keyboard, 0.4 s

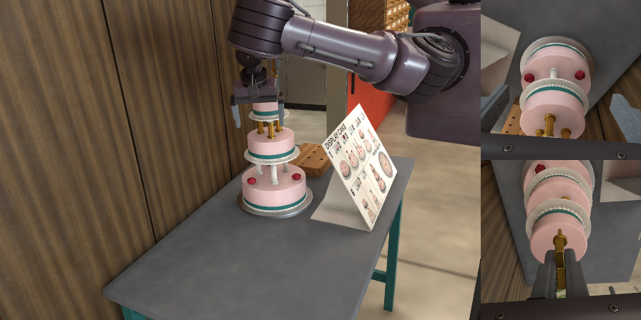R 89 231 1249, -12 97 -22, 88 0 -48, 8. L 21 339 1013, 4 97 26, -99 0 15, 110. Base. Camera 696, -4 40 91, 100 10 0

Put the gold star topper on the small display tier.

R> a30 f14 s42 x8 L> a1
